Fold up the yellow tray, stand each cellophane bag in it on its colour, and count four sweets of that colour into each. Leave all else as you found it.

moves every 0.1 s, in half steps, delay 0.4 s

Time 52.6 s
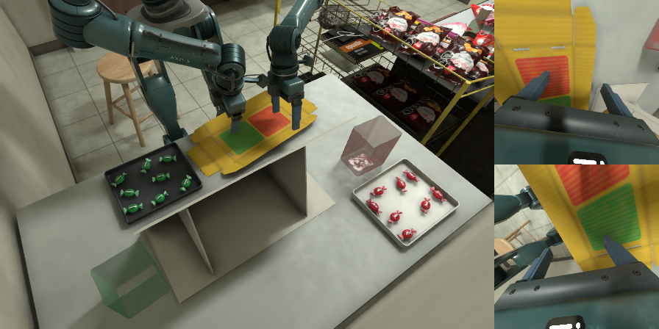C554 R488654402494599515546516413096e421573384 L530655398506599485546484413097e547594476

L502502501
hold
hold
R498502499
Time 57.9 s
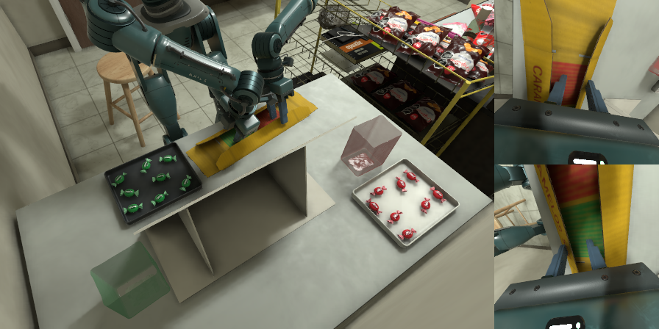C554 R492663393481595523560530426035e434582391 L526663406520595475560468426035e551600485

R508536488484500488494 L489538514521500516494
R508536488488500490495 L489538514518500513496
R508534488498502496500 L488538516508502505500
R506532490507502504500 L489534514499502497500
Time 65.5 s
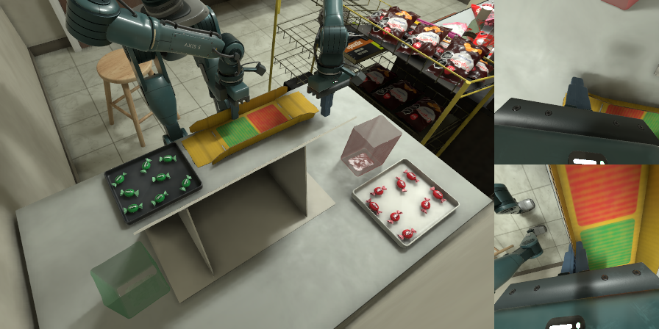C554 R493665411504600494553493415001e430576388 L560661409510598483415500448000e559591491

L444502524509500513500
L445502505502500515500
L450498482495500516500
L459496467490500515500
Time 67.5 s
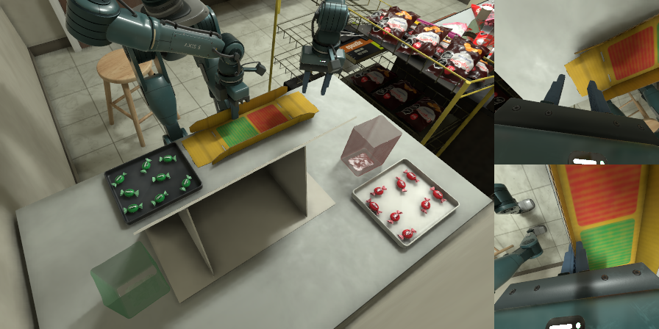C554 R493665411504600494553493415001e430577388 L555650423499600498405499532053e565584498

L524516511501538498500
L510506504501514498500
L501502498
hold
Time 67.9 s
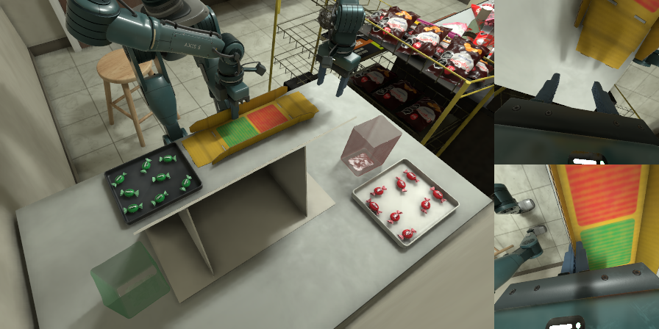C554 R493665411504600494553493415001e430577388 L567654430502600500442501582062e566583503

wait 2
L502500497
L500500496
hold
L501502498
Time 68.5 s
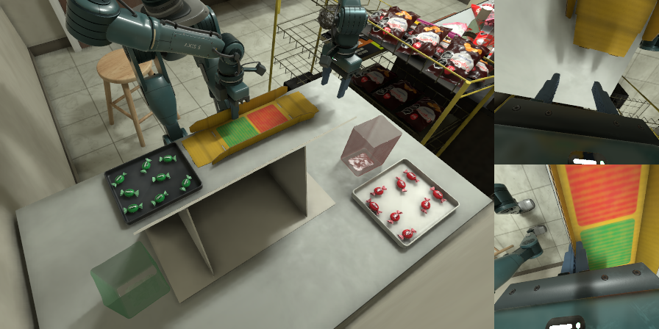C554 R493665411504600494553493415001e430577388 L568655430502600500447501585062e567584504

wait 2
R498510499503500502525 L492488502502490501493
R500506500507500504500 L480478506503478502500
R500502500507500504500 L461480513505458503500
R498500496505500503500 L443496518507440504493e502496504
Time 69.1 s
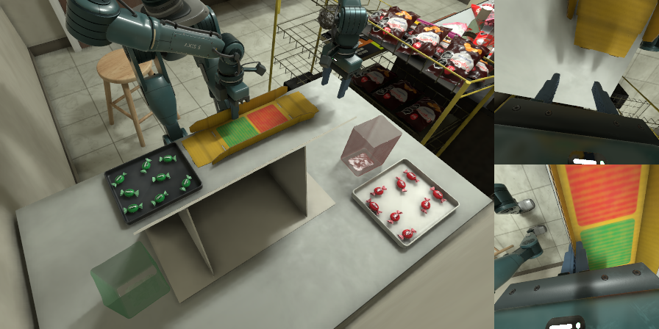C554 R493665411504600494553493415001e430577388 L568655430502600500447501585062e566584503

R481498488 L435502520510430504500
R466498479 L435502520511428502493
R459500474 L434502522511428502500
R463502476500498500493 L434504522510428499493
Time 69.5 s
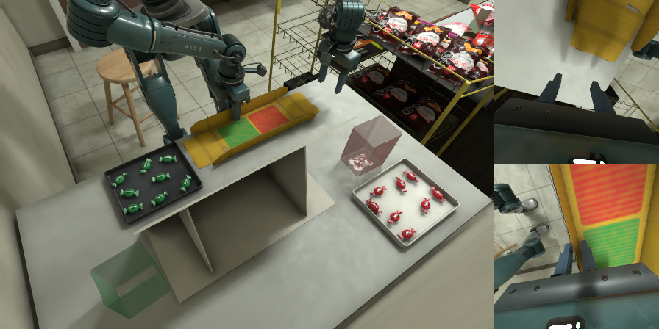C554 R493665412501600498553497415026e430577388 L563652432500600502430498571050e567582504

R476502485497498498500 L436502523513428499500
R492500495495500497493 L434502522513430499493
R498500499495500497500 L434502522514430497500
R501502498495500497494e503490499 L437502521514430497493
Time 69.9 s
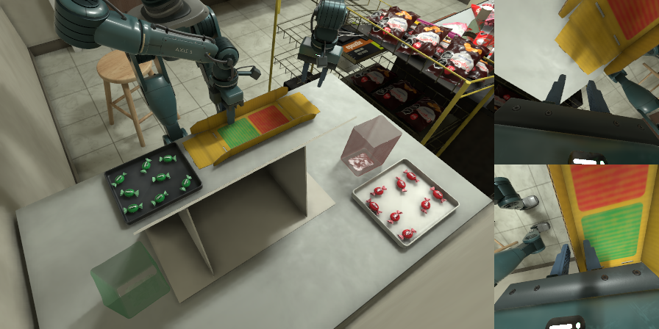C554 R487665407501600498553498415026e422576385 L549652436496600509404494528036e567584504

Re504494500 L443502518512436496500
R502502501498500499497 L452502517512446496493
L470502510507468497500
R499504502502500501497 L489500502503488499496
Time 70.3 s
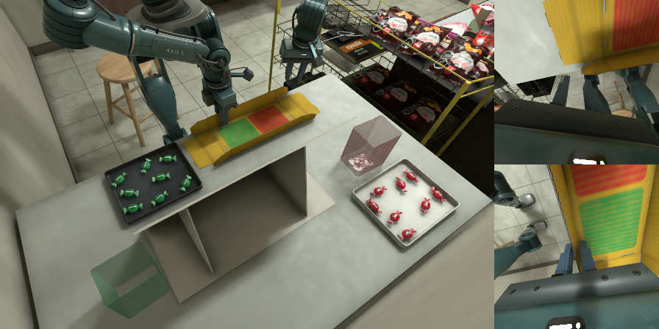C554 R484665406503600495553494415011e421575384 L535652441492599515403495477022e565587503

R499508502
R499514502 L500500500500500500497
R499514502500500500504
hold
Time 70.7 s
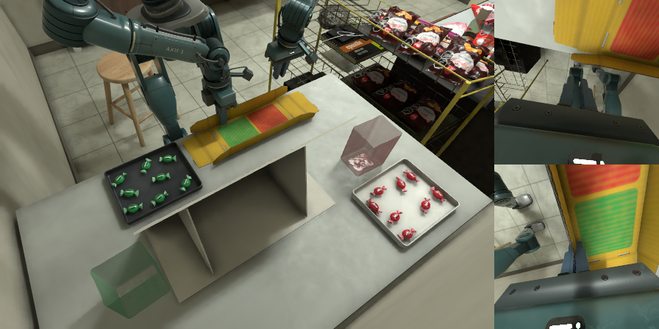C554 R485665406504600494553493415002e421575385 L527652444489598518415500448008e564589502

L503502499
hold
hold
hold
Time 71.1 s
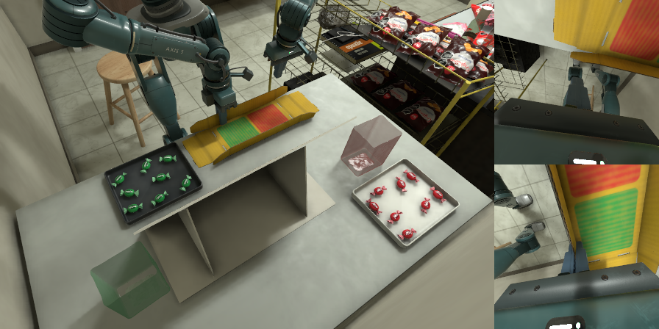C554 R485665406504600494553492415001e421575385 L527652444489598517415500447000e564589502

L503526499
L506550499
L507552493
L512538481497500498500
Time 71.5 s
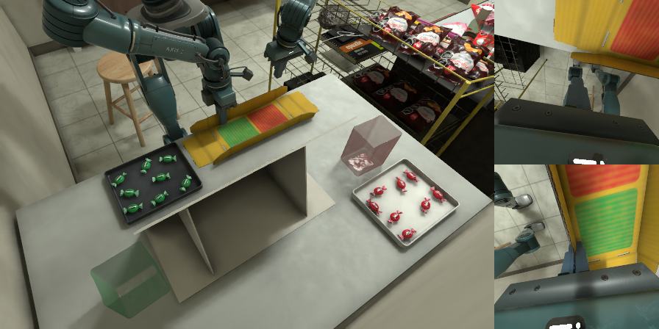C554 R485665406504600494553492415001e421575385 L527652444489598518415500448000e564589502

L522524462490500494500
L532514447486500491500
L529506436485500490500
L520502435485500493500
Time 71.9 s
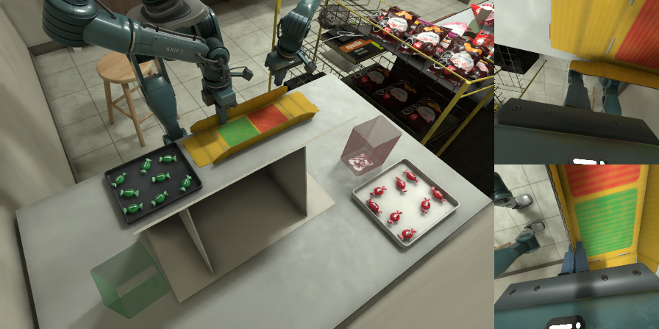C554 R485665406504600494553492415001e421575385 L528662442489598517415500448000e563593501

L499500438485500498500
L480500445485498505500
L464500460488498511500
L454496476492500516500
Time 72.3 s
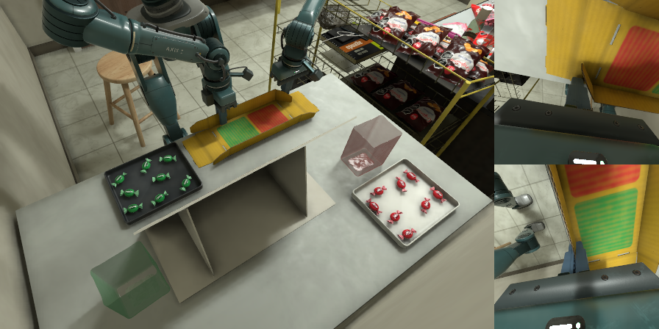C554 R485665406504600494553492415001e421575385 L533663430495600507415500448000e561593496

L452492493496500517500
L454490506499500516500
L466492512500500512500
L484490511501500506500
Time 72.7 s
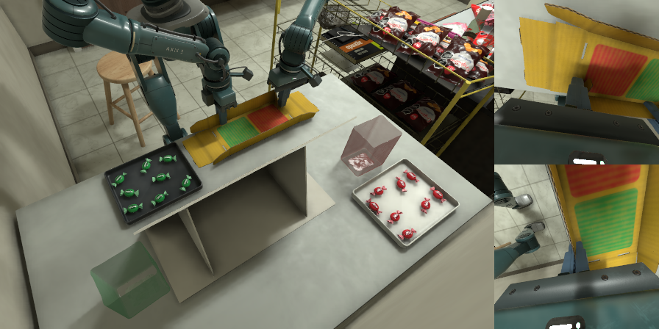C554 R485665406504600494553492415001e421575385 L527663422489599499416490447000e558595492

L500474500501500498500
L515456488503500492500
L540452471497500486500
L566462456491500480500
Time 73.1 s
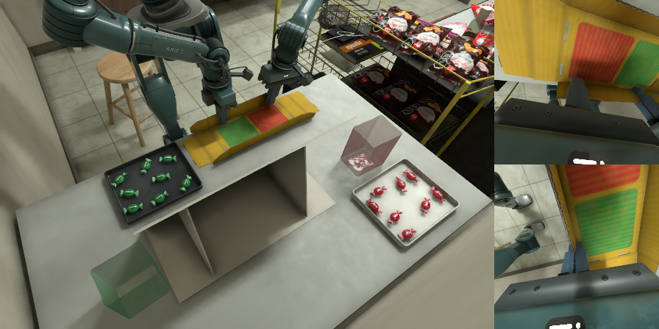C554 R485665406504600494553492416001e421575385 L520661423481598498417483447000e558596493

L589480443486500477500
L603494435484498476500
L605506436484498476500
L596514442484498476500
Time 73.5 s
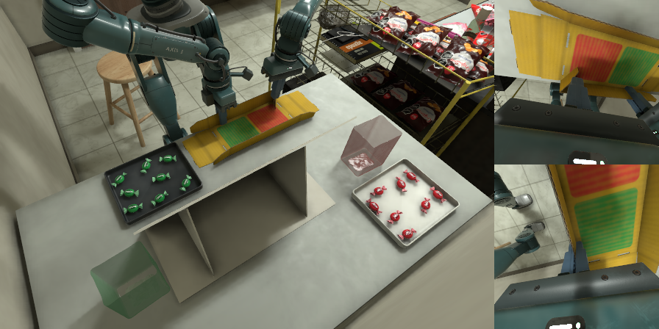C554 R485665406504600494553492416001e421575385 L527652418490599496415489448000e559590491

L569534459489500484500
L538552477494500491500
L512554496
L497542508500500500500
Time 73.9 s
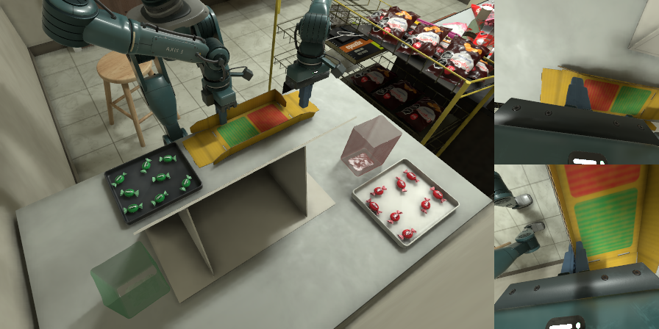C554 R485665406504600494553492416001e421575385 L548652406507599485415498447000e558588487

L480528532507500504500
L467516552514500509500
L455508556515500510500
L448508548515500510500
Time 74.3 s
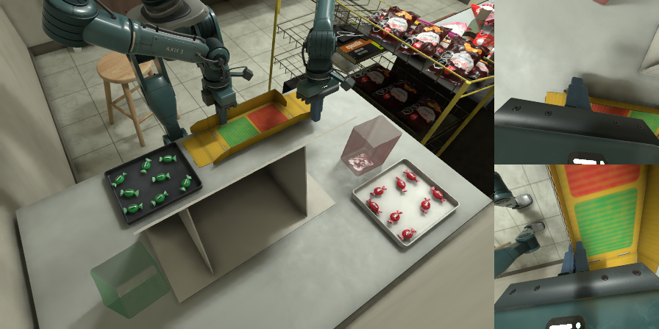C554 R485665406504600494553492416001e421575385 L552661404510598483415500448000e556592486

L435506528510502514500
L421506505504502519500e494504491
L421506483498504522500e488510485
R511516498 L419504463491506522500e483516482
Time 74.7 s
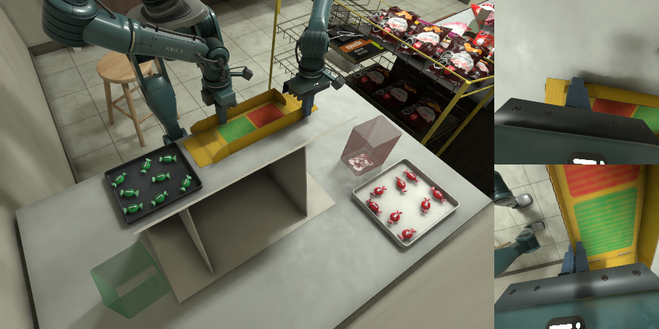C554 R484665406504600494554493416002e421575384 L546663414506599491416501446000e558592490

L429502448484506521500
L440498441481504519500
L496492457487498506500
L503490476492500502500
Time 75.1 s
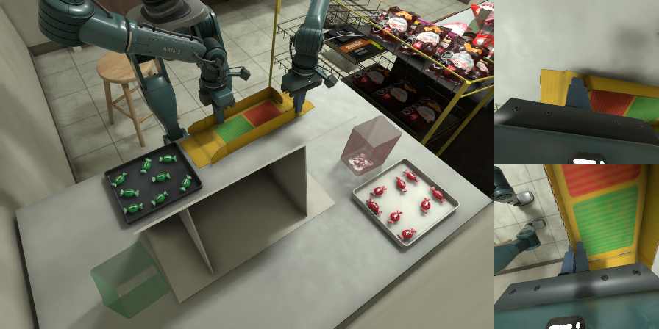C554 R482665406502600494554494416002e419575384 L539662413499600491416494446000e557593489

L501472498501502498500
L495452518507504497540
L507450530510522492540
L525462535511546490540
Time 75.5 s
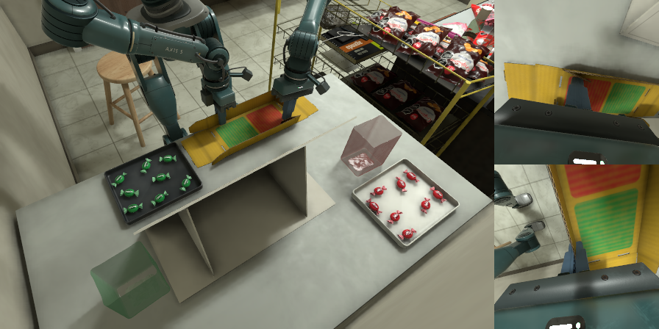C554 R484665406503600494553493415001e421575385 L532661404491598482416483449000e555594486

L547478534510574488540
L562490537509594486540
L571496538508604488534
L571500538508606491500
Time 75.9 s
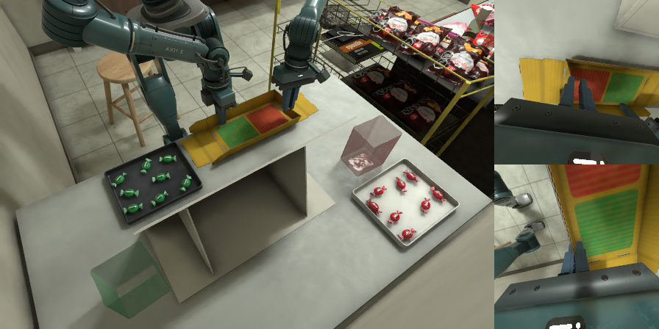C554 R484665406504600494553493415001e421575385 L533651410494599489408490463019e558589487

L571512538507606493500
L569522537506604494500
L559528530503588495500
L545526522502566497500
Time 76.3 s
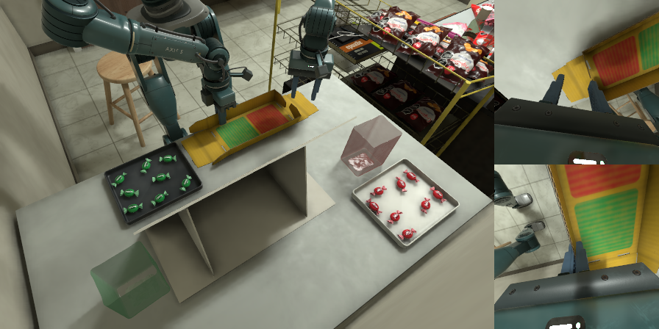C554 R484665406504600494553493415001e421575385 L547650418499600497405500532055e562584492

L526518512501538498500
hold
hold
L501500498500500500500
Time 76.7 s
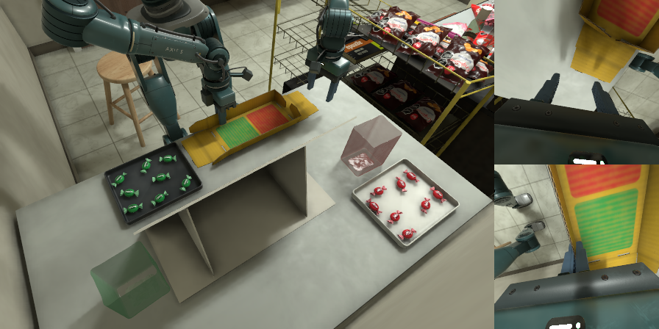C554 R484665406504600494553493415001e421575385 L559654424502600500442501581062e565583497

hold
R502514501502500501500 L501504498
R502506501505500503500 L499522497
R503494499512500508500 L496540495499500502500
R504482498519500512500 L494550494
R504472498522500514500 L494546494
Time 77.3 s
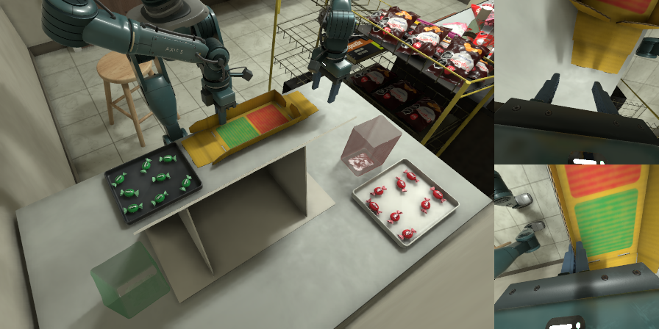C554 R484665406503600494553493415001e421575385 L560655425502600500448501585062e565583498

R501480498517500511500 L494530494
R500492500 L494512494
L493500496
R500502500498500499500 L493496496
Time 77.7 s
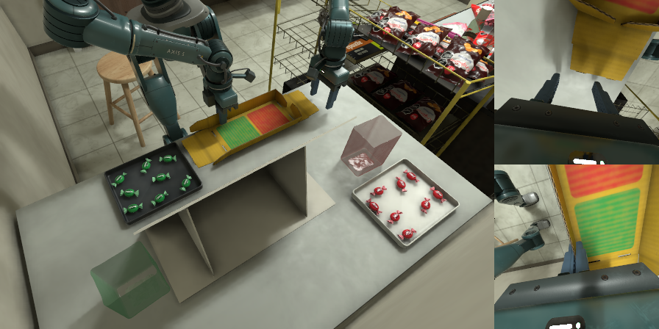C554 R485662405497600503553504415001e422575385 L560663424501600500448501585062e563587496

R502512501490500494500
R501524503481500488500 L495496497
R501530506481500485500 L494490498
R502530504484500488500e502504501 L492484497
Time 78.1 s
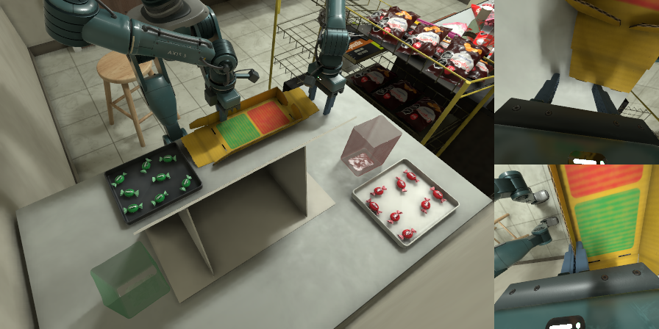C554 R485660405494599509553511416001e422575385 L559665423502600500448501585062e562588495

R502520504491498492500 L492476495
L488470492
L483464489
R502518501500500500500 L478458486
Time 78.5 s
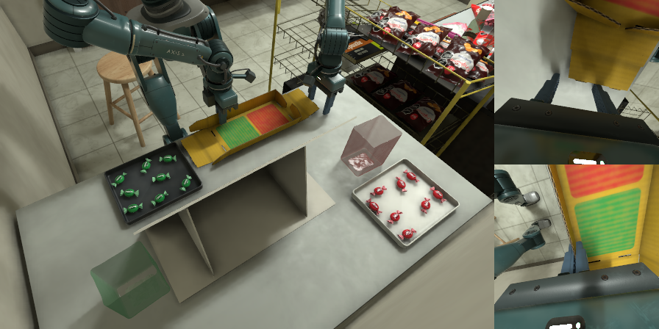C554 R484665406501600497552497415001e421575385 L558664423502600500448501585062e562587495

L473458483
L471462479501500503510
L471470472506502506500
L469478466512506510517
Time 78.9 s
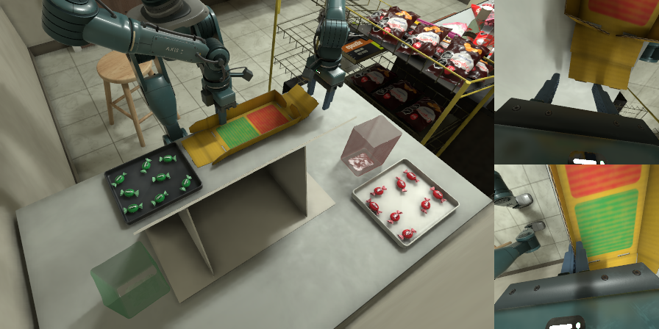C554 R484665406503600494553493415001e421574385 L556657421502600499448502585062e563584494

L467488462520512513500
L464498463526514514506
L467508467528514515500
R502518501502500501500 L473518476526514514500
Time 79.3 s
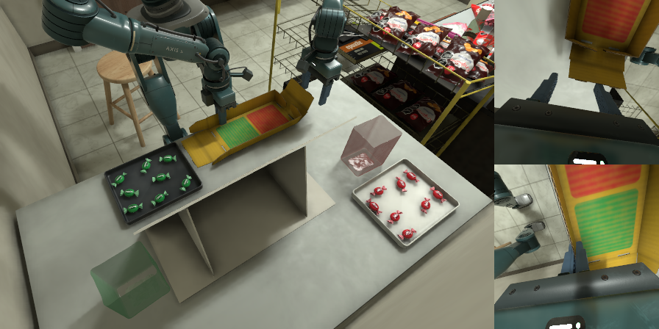C554 R484665406504600494553493415001e421574385 L550649417499600502449498586076e560582487

R502518501507500504500 L482526487521510511500
R502518501510500506500 L490528494519506507500
R502518501508500505500 L495520497
hold
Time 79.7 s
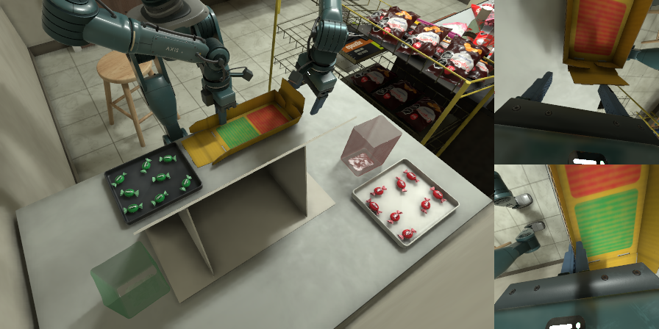C554 R484665406504600494553493415001e421574385 L542649410490597521459477588087e547583470

hold
hold
hold
hold
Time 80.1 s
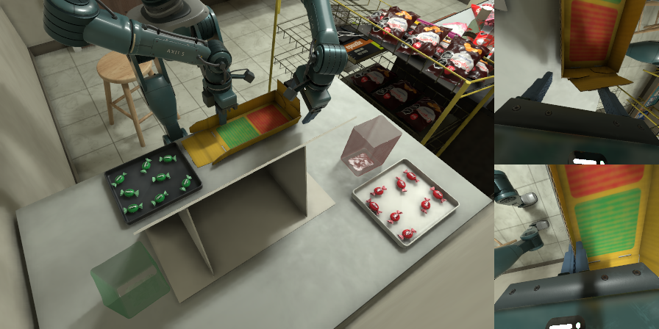C554 R484665406500600499553499415001e422575385 L539653409487594532464465587087e539585464

L496504502505500503493
L489508507510500504500
L483506508510498504500
L482504505503494502493
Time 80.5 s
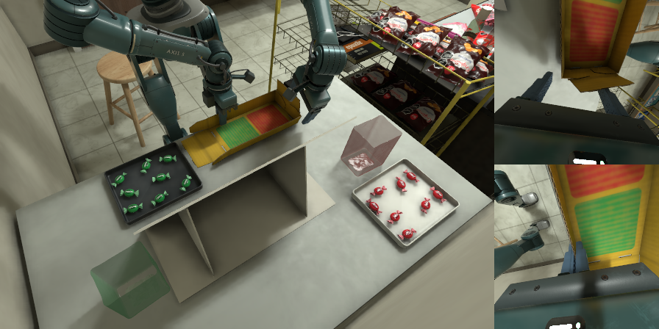C554 R484665406500600499553499415001e422575385 L540653409487594532463466587087e539585464

L483506501497486501500
L486510496490478496493
L488514492486474491500
L494516494483470489500
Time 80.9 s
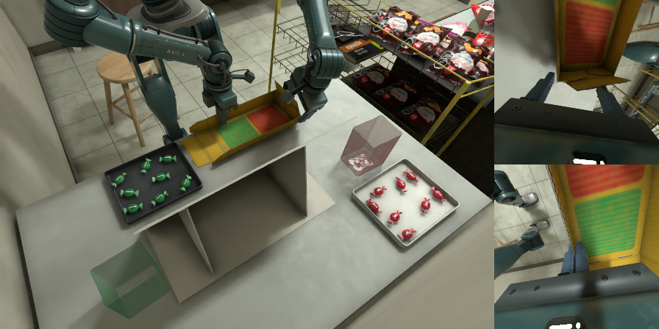C554 R484665406500600499553499415001e422575385 L537654411484592536463461584073e537585463

L504512500486442489500
L516506508489412491493
L514502519496394495500
L506504528500390500493
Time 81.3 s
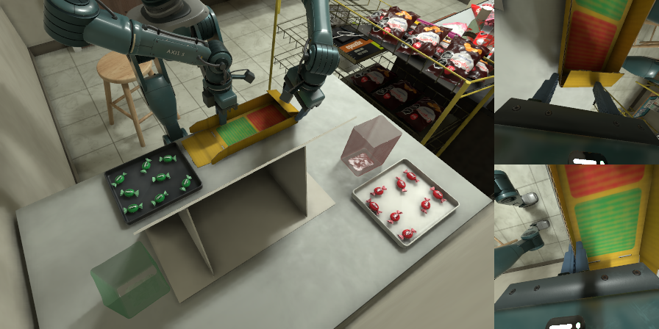C554 R484665406500600499553499415001e422575385 L534656410484596525447471579066e544587469

L492502528501390506500
L482504524501392510493
L478506517501396510500
L479508510500406507493
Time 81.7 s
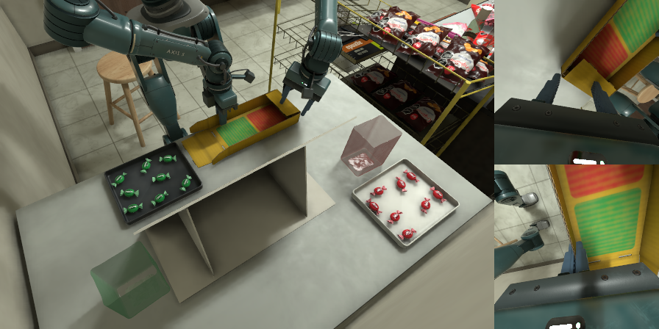C554 R485665406500600499553499415001e422575385 L536656413477597506407477528052e555589483

L483516504505442492500e505498510
L493524500513478480493
L499520497513496482500
L503512499508500491493
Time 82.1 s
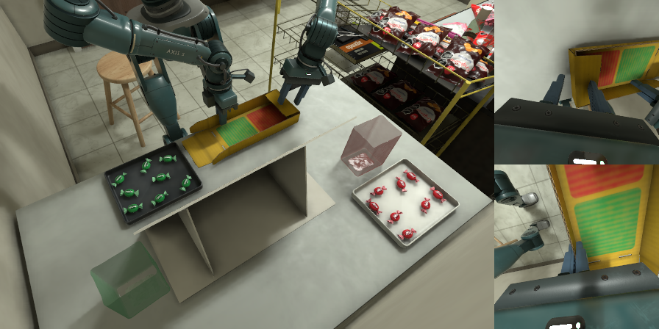C554 R485665406500600499553499415001e422575385 L532656417474596487414471459038e562592497

hold
L503504499501502498497
L503506499501500498500
L501512498506500490497
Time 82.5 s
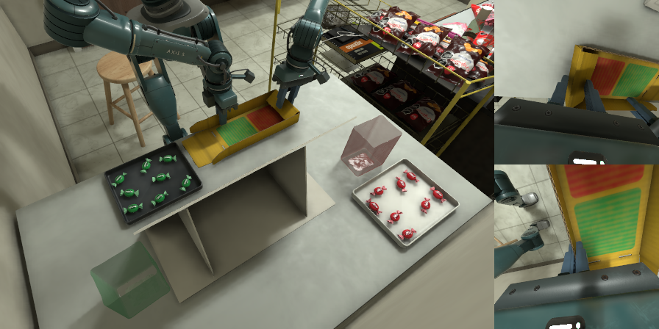C554 R485665406500600499553499415001e422575385 L531659417485598491416482448024e560590493

L501522498513500480500
L500526496514502478500
L499526497510502485493
L501514498505500492500
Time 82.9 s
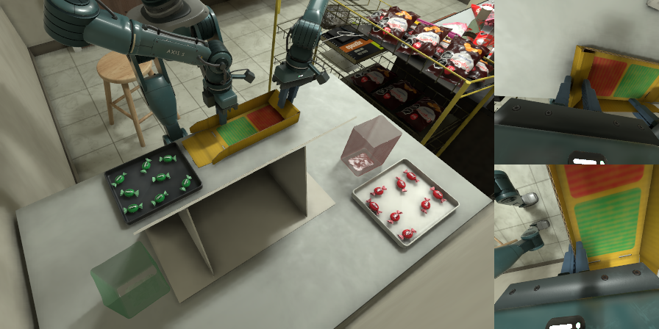C554 R485665406501600499553499415001e422575385 L531660418488599492416486448019e560590492

hold
L502508501503500499494
L502508501500502500494
L503508502
